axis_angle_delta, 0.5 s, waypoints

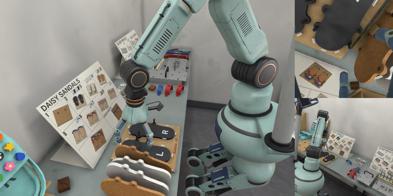R 365 260 104, 1 1 -100, -1 100 1, 127, tips 0 -87 144, 55 31 146, -55 32 147. Base. Camera 201 724 587, 21 -81 -54, -97 -24 -1

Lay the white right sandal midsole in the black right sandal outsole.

position: -2.0 4.6 8.0; rotation: 0.49 -0.87 0.11 8.7; thumb: 0.0 0.0 0.0; index: 0.0 0.0 0.0; middle: 0.0 0.0 0.0
base: 0.0 0.0 0.0
